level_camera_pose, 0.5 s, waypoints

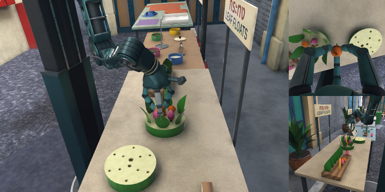R 18 437 671, 5 100 1, -86 5 -50, 28, tips 0 -23 152, 19 11 152, -19 11 152. Base. Camera 629, -4 50 87, 100 8 0
R505609418505600501414505450028t500500500i500500500m500500500 B500500500

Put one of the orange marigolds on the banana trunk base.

R485624397501600500408501460013t500503499i496498499m505497498
